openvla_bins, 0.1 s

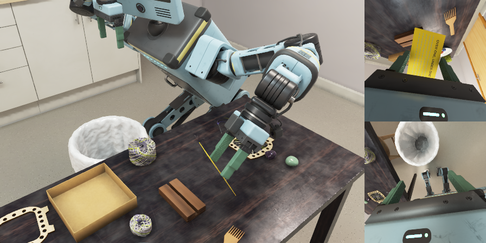R -237 -276 1074, 0 82 57, -62 -45 64, 110. L 89 98 742, -56 81 16, 20 32 -92, 76. Camera 644, 0 -82 -57

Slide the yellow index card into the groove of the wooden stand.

128 128 128 128 128 128 255 121 128 128 130 114 133 174
